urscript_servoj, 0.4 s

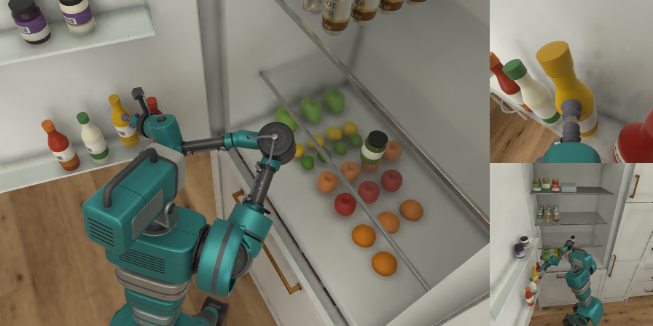R joints 132 11 -96 122 36 -37 -99, 342 226 70, 30 88 -37, 95 -32 0, 0. Torso joints 428. Camera -289 -322 971, 54 16 -83, 30 -95 1
servoj([2.3092, 0.1913, -1.6820, 2.1325, 0.6242, -0.6400, -1.7200])
rq_move(255)
set_torso([0.428])

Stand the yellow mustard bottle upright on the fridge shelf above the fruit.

servoj([2.5165, 0.2867, -1.5937, 2.1951, 0.8436, -0.6113, -1.7225])
